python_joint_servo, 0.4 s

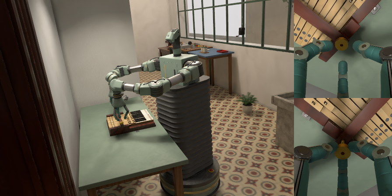R joints 82 47 -82 103 -133 114 -151, 498 -250 115, 0 1 -100, 98 -18 0, 20, tips 0 -18 145, 16 9 145, -16 9 145. L joints 82 4 -76 63 -145 121 155, 587 1 121, 0 0 -100, -77 64 0, 39, tips 0 28 147, 24 -14 147, -24 -14 147. Torso joints 350. Base. Camera 1261 1468 771, -50 -81 -31, -82 56 -12
right.servo_j([1.431, 0.816, -1.430, 1.798, -2.314, 1.983, -2.637])
right.gripper.move(0.020)
right.move_thumb(0.000, -0.018, 0.145)
right.move_index(0.016, 0.009, 0.145)
right.move_middle(-0.016, 0.009, 0.145)
left.servo_j([1.426, 0.077, -1.323, 1.092, -2.535, 2.109, 2.706])
left.gripper.move(0.039)
left.move_thumb(0.000, 0.028, 0.147)
left.move_index(0.024, -0.014, 0.147)
left.move_middle(-0.024, -0.014, 0.147)
torso.move(0.350)
base.move(0.000, 0.000, 0.000)

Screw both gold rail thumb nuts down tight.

right.servo_j([1.399, 0.816, -1.434, 1.785, -2.324, 1.948, -2.633])
right.gripper.move(0.005)
right.move_thumb(0.000, 0.002, 0.135)
right.move_index(-0.008, -0.005, 0.129)
right.move_middle(0.008, -0.005, 0.129)
left.servo_j([1.400, 0.071, -1.323, 1.078, -2.544, 2.084, 2.712])
left.gripper.move(0.040)
